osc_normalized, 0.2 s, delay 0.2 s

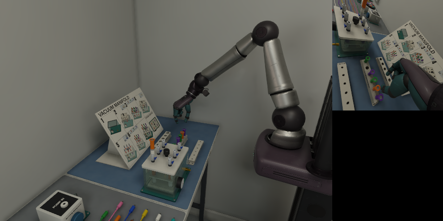R 533 -23 152, 0 1 -100, 68 73 1, 17, tips 15 24 124, 15 70 126, 6 43 74, -10 41 66, -22 39 59. Base. Camera 112 912 643, 44 -81 -39, -88 -48 -1

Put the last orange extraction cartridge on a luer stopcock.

[-0.001, 0.002, -0.162, 0.000, 0.000, 0.000, 0.64, 0.000, 0.000, 0.000, 0.000, 0.000, 0.000, 0.000, 0.000, 0.000, 0.000, 0.000, 0.000, 0.000, 0.000, 0.000, 0.000, 0.000, 0.000]
